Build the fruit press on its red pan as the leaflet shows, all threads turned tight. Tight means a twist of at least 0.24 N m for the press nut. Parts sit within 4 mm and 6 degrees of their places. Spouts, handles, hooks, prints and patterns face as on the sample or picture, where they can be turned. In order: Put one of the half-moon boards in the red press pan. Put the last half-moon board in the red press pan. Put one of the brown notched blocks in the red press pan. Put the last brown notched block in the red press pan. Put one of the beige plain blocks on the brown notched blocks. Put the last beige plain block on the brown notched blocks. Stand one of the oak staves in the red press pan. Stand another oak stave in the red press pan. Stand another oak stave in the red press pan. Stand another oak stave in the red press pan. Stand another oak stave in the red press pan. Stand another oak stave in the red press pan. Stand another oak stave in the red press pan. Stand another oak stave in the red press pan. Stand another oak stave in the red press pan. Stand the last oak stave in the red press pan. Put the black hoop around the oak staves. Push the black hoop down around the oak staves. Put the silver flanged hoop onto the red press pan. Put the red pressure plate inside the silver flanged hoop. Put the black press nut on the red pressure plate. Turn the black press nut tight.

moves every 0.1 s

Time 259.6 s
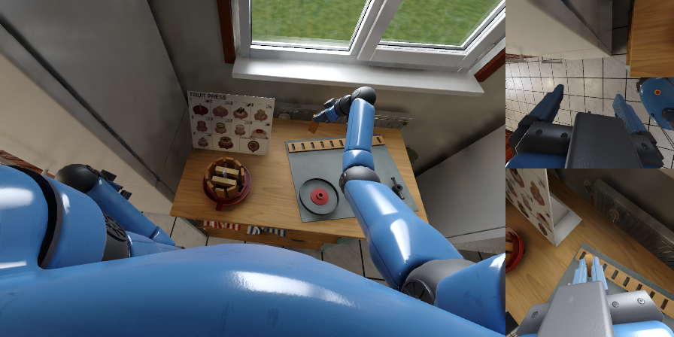C561 R572664402460584537568500574011e574619303 L382653314470591527586538467094e447648255

R472513478500481501500
R473513477500482500500
R473513476500482500500
R474513476500481501500
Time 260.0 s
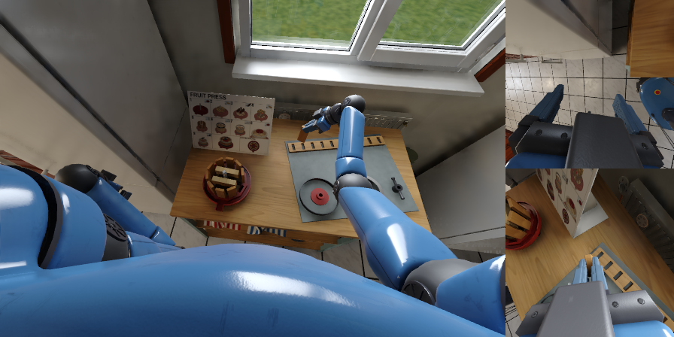C561 R560670392451583525544500590011e571624299 L382653314470591527586538467094e447648255

R474512475500481501500
R474512475500482501500
R475512474500482501500
R475511474500481501500
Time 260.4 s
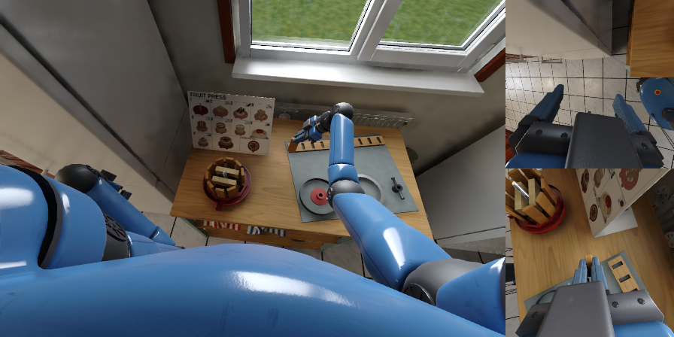C561 R549676381445583510517500598011e567627296 L382653314470591527586538467094e447648255

R475511474500481500500
R475510474500481500500
R475509474500481501500
R475509474499482501500
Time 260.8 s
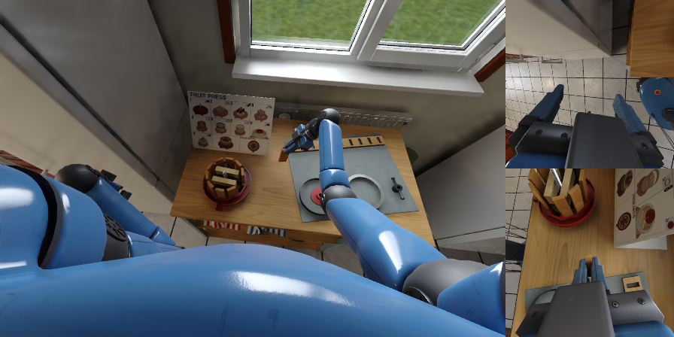C561 R537681369444582494488499599011e562630293 L382653314470591527586538467094e447648255

R475508474499482500500
R475507474500481500500
R474507475500481501500
R473506476500482501500
